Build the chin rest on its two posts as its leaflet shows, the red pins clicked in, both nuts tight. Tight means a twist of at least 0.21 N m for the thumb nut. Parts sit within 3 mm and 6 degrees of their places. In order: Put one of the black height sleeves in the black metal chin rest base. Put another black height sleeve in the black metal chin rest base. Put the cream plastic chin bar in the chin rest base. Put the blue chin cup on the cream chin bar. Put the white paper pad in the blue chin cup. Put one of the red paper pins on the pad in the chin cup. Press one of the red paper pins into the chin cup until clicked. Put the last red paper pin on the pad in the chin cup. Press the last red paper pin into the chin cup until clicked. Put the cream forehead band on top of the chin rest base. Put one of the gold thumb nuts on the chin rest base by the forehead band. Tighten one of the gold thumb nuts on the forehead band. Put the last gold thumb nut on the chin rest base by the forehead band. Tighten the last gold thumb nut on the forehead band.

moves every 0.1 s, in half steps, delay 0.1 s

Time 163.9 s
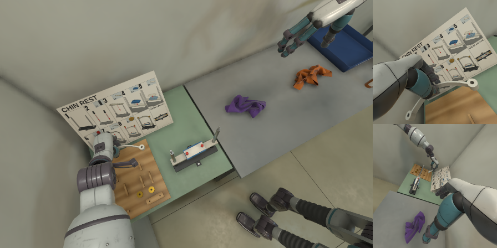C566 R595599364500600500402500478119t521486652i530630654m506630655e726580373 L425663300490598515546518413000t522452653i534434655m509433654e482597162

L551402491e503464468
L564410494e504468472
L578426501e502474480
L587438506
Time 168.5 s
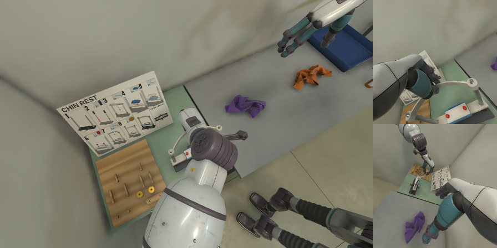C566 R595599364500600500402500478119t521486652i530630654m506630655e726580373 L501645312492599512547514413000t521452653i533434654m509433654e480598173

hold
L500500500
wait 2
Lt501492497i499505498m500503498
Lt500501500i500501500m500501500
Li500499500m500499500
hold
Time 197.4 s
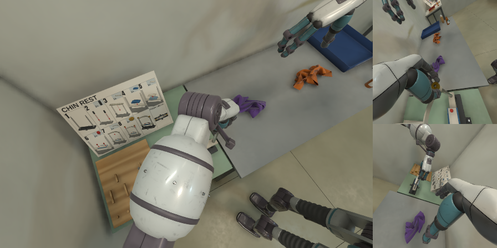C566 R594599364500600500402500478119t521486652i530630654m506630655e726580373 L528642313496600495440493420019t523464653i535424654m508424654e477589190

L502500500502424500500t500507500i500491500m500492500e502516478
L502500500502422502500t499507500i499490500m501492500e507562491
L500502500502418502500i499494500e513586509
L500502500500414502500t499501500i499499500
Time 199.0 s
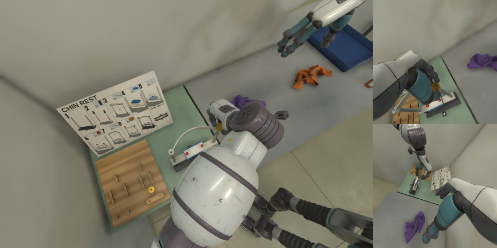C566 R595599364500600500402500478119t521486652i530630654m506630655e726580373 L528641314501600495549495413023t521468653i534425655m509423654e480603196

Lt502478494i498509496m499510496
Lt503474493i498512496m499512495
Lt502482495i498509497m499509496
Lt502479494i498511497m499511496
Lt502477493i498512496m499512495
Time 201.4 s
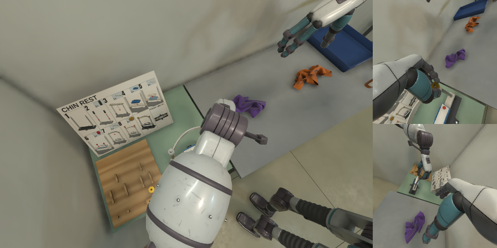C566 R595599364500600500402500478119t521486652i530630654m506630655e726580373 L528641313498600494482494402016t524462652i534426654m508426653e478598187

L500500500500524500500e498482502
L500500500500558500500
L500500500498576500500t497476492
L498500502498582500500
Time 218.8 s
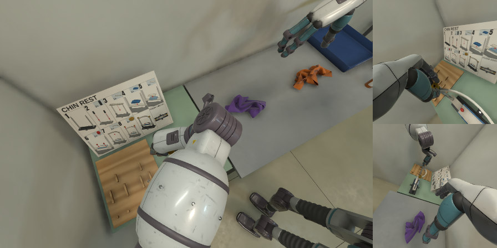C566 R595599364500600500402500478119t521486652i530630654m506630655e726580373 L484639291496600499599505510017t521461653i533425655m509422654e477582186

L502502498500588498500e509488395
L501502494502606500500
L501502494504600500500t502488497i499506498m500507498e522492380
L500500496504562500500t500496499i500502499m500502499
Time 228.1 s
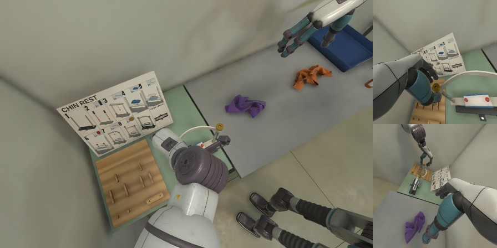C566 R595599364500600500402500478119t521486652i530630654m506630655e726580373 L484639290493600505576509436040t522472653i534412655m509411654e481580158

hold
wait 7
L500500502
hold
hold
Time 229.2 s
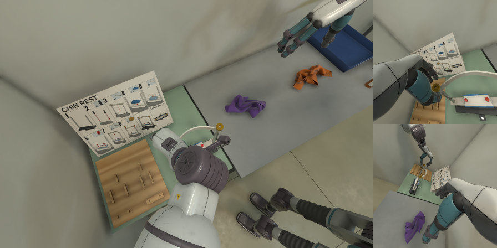C566 R595599364500600500402500478119t521486652i530630654m506630655e726580373 L484639291493600505576509436040t522472653i534412655m509411654e481580158

hold
L491502507
L479502514500498502500
L472502506
L469500495t500498500
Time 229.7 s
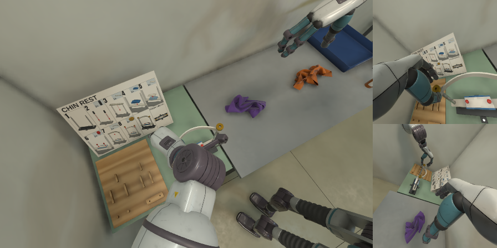C566 R595599364500600500402500478119t521486652i530630654m506630655e726580373 L482640292492600505577509437044t522476653i534412655m509411654e481580159

L464502499t499494500
L463502511t499491500
L472502527t501488499
L487502537t504487499
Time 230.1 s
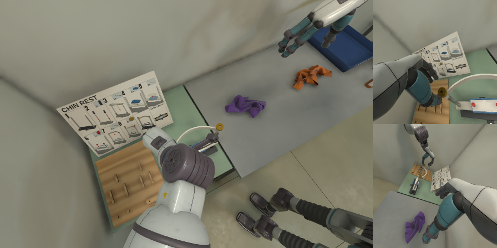C566 R595598364500600500402500478119t521486652i530630654m506630655e726580373 L475640292492600505577509437046t517478654i534412655m509411654e481581160

L507500539t506489499e489496535
L523500532t507494500e491494533
L534500517t506500500
L536498503t505504501
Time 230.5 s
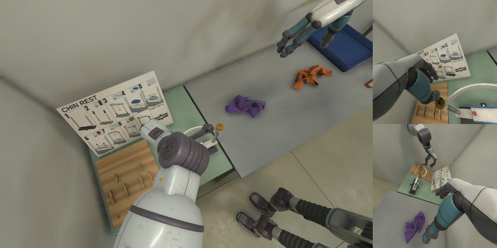C566 R594599365500600500402500478119t521486652i530630654m506630655e726580373 L476640299492600505577509437032t522464652i534412655m509411654e479580167

L529500485t500506501
L520500476t498506501
L507502469t495507501
L495502466t494508501
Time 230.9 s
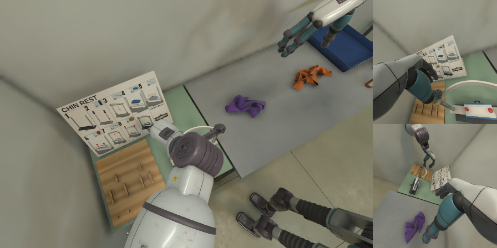C566 R595599364500600500402500478119t521486652i530630654m506630655e726580373 L482640297492600505577510437035t527467653i534412655m509411654e479581164

L479502470t491508500
L467502473t490504499
L464502477t490498499
L470502479t494494499e508492471
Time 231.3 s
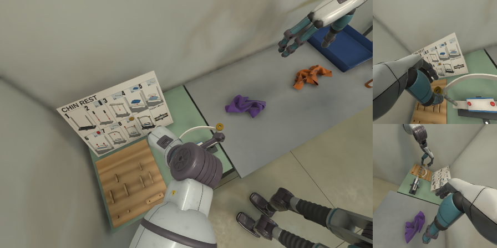C566 R595599364500600500402500478119t521486652i530630654m506630655e726580373 L479640291492600505577509437047t520479653i534412655m509411654e481581157

L501502486t500495500
L530498495t504497500
L541496508
L538496517500502498500t503499500
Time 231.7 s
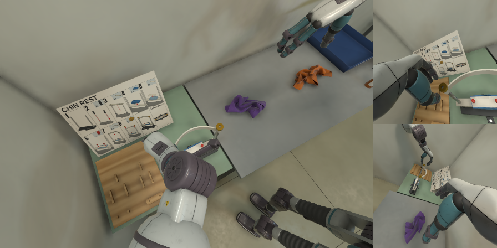C566 R595599364500600500402500478119t521486652i530630654m506630655e726580373 L480640288492600505577510437041t519473653i534412655m509411654e481580156

L521500512
L507502505
hold
hold
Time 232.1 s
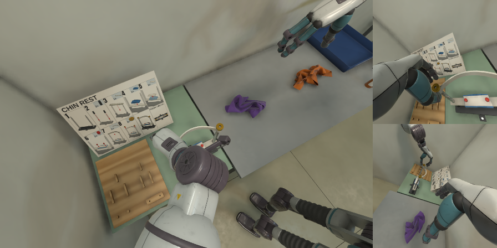C566 R594599364500600500402500478119t521486652i530630654m506630655e726580373 L484640291493600505576509436041t521473653i534412655m509411654e481581158

hold
hold
L500500500
hold
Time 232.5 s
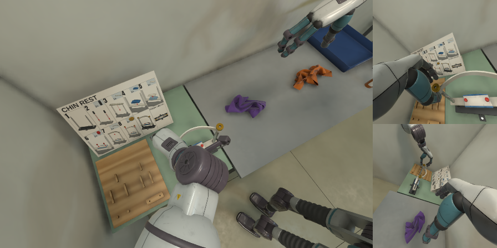C566 R595599364500600500402500478119t521486652i530630654m506630655e726580373 L484640291493600505576509436041t521473653i534412655m509411654e481581158

L500500500500494498500t500499500i500502500m500501500
L500500500500462496500i500501500m500501500e490498541
L500502502499428492500t501495499i500503499m500502499
L498504504499414492500t500499500i500502500m500501500e483506602
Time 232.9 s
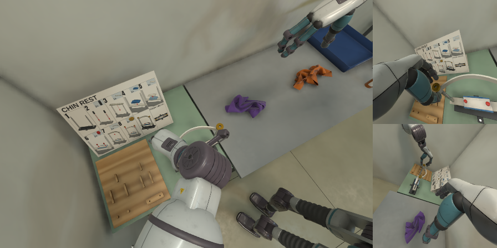C566 R595598364500600500402500478119t521486652i530630654m506630655e726580373 L484640290496600505591506459038t521471653i534413655m509412654e479581166

L499506506497410492500t500499500i500501500
L500504504497410492500t501494500i500503500m500503500e490500609
L500506502495410490500t500500501i500501500m500501500e493466605
L498502500495410492500t500498500i500501500m500501500e499434600
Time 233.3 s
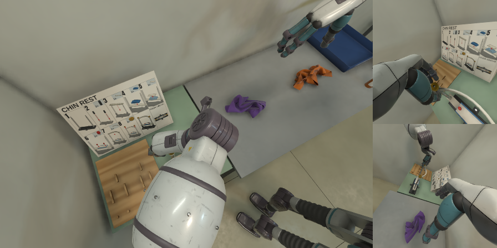C566 R594599364500600500402500478119t521486652i530630654m506630655e726580373 L484641291501600504597498524031t522467653i534416654m509415654e477580187

L498500500495416492500t500502500i500499500e504424586
L500500500496446496500t500501500e503452554
hold
L500500498498496500500
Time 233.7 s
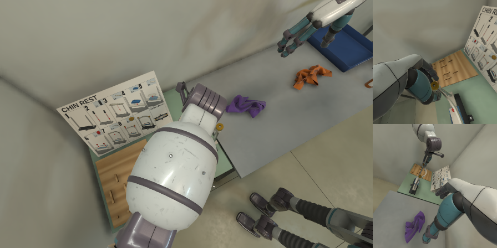C566 R595599365500600500402500478119t521486652i530630654m506630655e726580373 L484641291503600503579496561034t521469653i534415654m509414654e477570198

hold
L500500500
hold
hold
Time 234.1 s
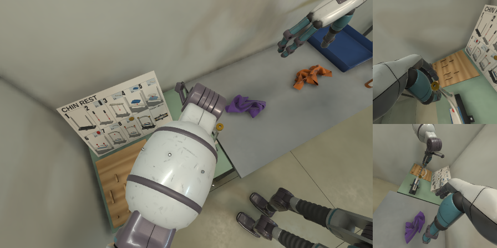C566 R595599364500600500402500478119t521486652i530630654m506630655e726580373 L484641291503600503579496561034t521469653i534415654m509414654e477570198

hold
L498498500500502498500t500498500i500501500m500501500e502488500
L498496498500502496500t500495500i500504500m500504500e502480498
L498496498t500495500e502484500
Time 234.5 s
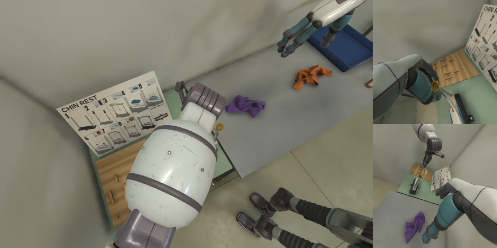C566 R594598364500600500402500478119t521486652i530630654m506630655e726580373 L484640291504600503579495560031t522468653i534416654m509416654e477567198

Lt500495500i500504500m500504500
Lt500496500i500504500m500504500
Lt500496500i500504500m500504500
Lt500496500i500504500m500501500
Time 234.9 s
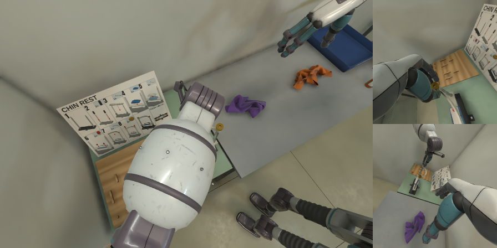C566 R595599364500600500402500478119t521486652i530630654m506630655e726580373 L484641291504600503579495560021t522463653i534422654m509420654e477567198

Lt500501500i500504500m500499500
Li500505500
Lt500494498i499502499m500503499
Lt501482495i499506497m500508497
Lt501481495i498507497m500509497
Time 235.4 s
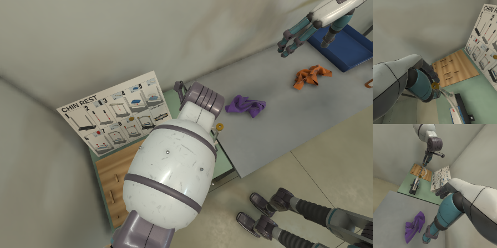C566 R595599364500600500402500478119t521486652i530630654m506630655e726580373 L484641291504600503579495560019t522462653i534425654m509420654e477567198

Lt501484496i499506498m500507498
Lt501482495i499508498m499508497
Lt502479493i499510497m499510496
Li498510497
L500500500500524500500t502478493i498510497m500511496
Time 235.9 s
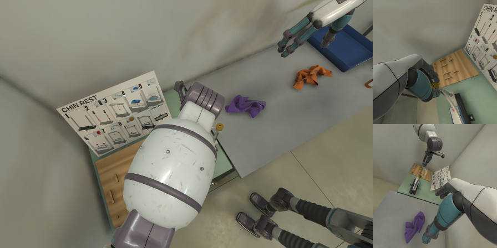C566 R595599364500600500402500478119t521486652i530630654m506630655e726580373 L484641291504600503579495560016t522460653i534425654m509421654e477567198

L500500500502568500500t502476492i498511497
L500500498502600500500i498511496m500512496e500486414
L498500496502612500500t503474491i498512496m499513495
L498500498502610498500t503471489i498513495m499514494e508498387
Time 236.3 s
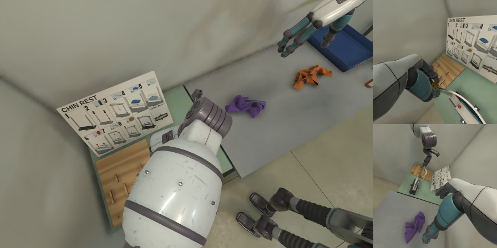C566 R595599364500600500402500478119t521486652i530630654m506630655e726580373 L484641291505600498600495500016t522460653i534426654m509422654e477565183

L498500498504606498500
L498500498504600498500t502470489m500513495e515508396
L498500498504592498500e517502414
L498500498504584498500e516492432
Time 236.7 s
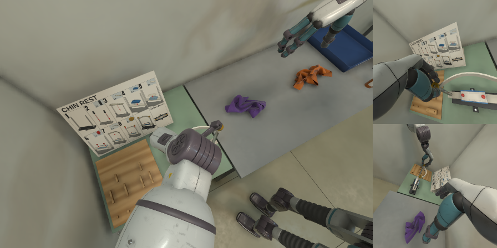C566 R595599364500600500402500478119t521486652i530630654m506630655e726580373 L484641290503600494573493432015t522460653i535426654m509422654e480566163

L496498498506560497500
L496498500504526498500
L496498500502506498500
hold
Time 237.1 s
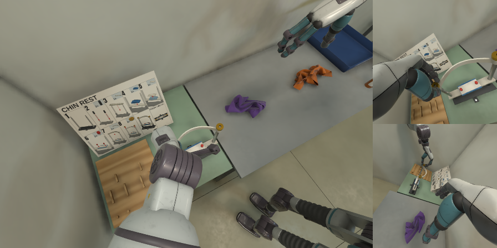C566 R595599364500600500402500478119t521486652i530630654m506630655e726580373 L484641290502600495552494415016t525460653i534425654m509423654e482565158

hold
Lt498471489i497514495m499512495
Lt498472489m499511495
L498500502500496500500t499486496i499507498m500505498
L498500502500488500500t501500500i501500500m501500500
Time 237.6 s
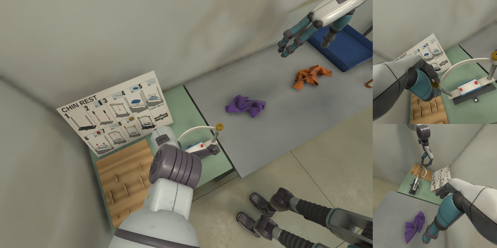C566 R595599364500600500402500478119t521486652i530630654m506630655e726580373 L484641290503600495552494415016t524460653i534425654m508423654e482565158

L496498500500486498500t501501500i500499500m501500500
Li500499500m500499500
L498502500500474500500t500500499i500499500e495514512
L500502500500438500500t500500499i500498500m500498500
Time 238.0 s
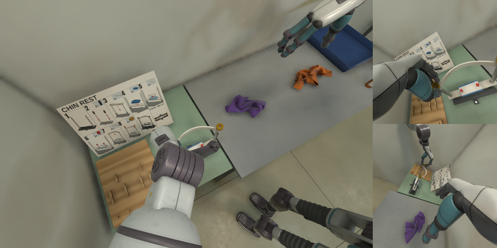C566 R595599364500600500402500478119t521486652i530630654m506630655e726580373 L484641290504600495560494420020t525463654i535423654m509421654e481566159

L500502502498412500500t499504500i500494500m500495500
L500498504498400502500t498508500i499491500m500493500
L500502504496396502500t497508500m500495500e483496606
L500502504496396502500t498504500i499497500m500498500e490482617
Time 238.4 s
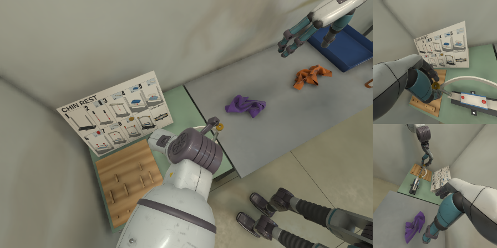C566 R595599364500600500402500478119t521486652i530630654m506630655e726580373 L484641290506600499596494473032t523468653i534416655m509415654e478567175

L500500504496396502500t499500500e494486613
L502498502496394502500e502468612
L504504500494406501500t499496500i500502500m500502500e509446602
L500494502494446503500t499494500i500505500m500504500
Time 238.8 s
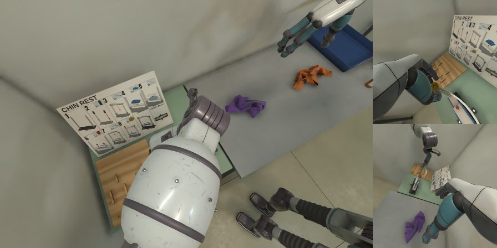C566 R595599364500600500402500478119t521486652i530630654m506630655e726580373 L484641291505600504588493548035t522470653i534414655m509414654e478560197

Lm500504500e504482524
Lt500495500i500505500m500504500
L498498498500500500500t500495500i500505500m500504500
Li500505500m500505500
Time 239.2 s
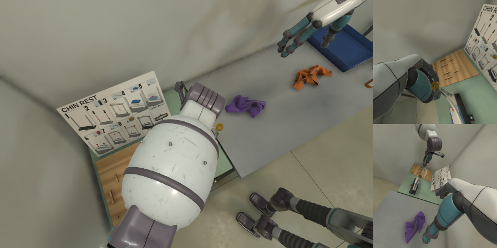C566 R595599364500600500402500478119t521486652i530630654m506630655e726580373 L484641291504600503580495560024t521464653i534420655m509419654e478558199

Lt500500499i500505500m500505500
Li500505500m500499500
Lt500497499i500501499m500501499
Lt501485497i499505498m500507497
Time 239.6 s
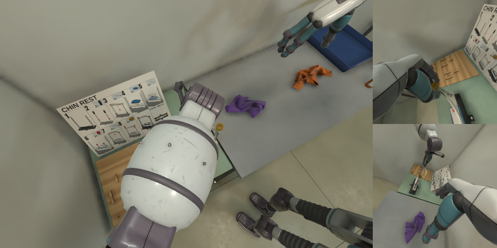C566 R595599364500600500402500478119t521486652i530630654m506630655e726580373 L484641291504600503580495560020t521464653i534425655m509421655e478558199

Lt502476494i498509497m500512496
Li498510497
Lm499511496
hold
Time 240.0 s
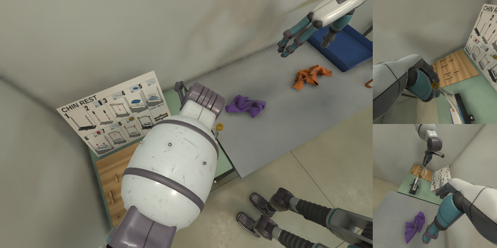C566 R595599364500600500402500478119t521486652i530630654m506630655e726580373 L484641291504600503580495560017t522460653i534425655m509421655e478558200

Lt502480493
hold
L500500500
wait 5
L500500500500538500500e500490472
L500500500500576498500
L500500498502592498500t502477493i498511496m500512495e499494418
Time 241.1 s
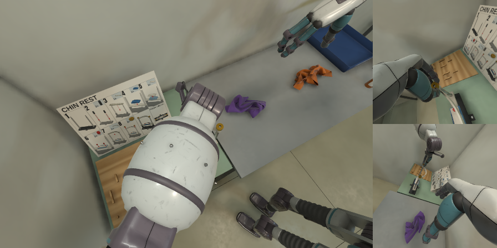C566 R594599365500600500402500478119t521486652i530630654m506630655e726580373 L484641291505600501590495544016t522460653i533425655m508422654e478557194

L500500498502588500500t501474491i498513495m500513494
L500500498502556500500t500471489i498515495m500514494
Le502498474
Lt496472489
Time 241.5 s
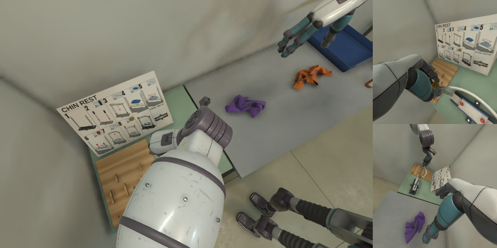C566 R595599364500600500402500478119t521486652i530630654m506630655e726580373 L484641290505600498600495496016t526460653i534424655m509424654e478557183

Lm499512495
hold
hold
L498500500502536500500
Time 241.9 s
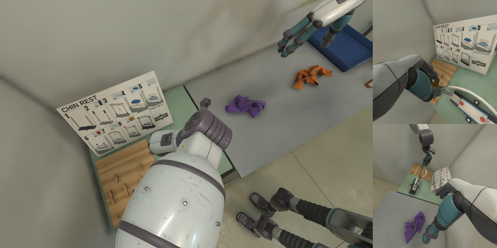C566 R595599364500600500402500478119t521486652i530630654m506630655e726580373 L484641290506600499600494496015t526460653i534424655m508424654e478557183

L498500500502566500500t495472489e506506431
L498498496502550500500
hold
Lt492473489i497512495
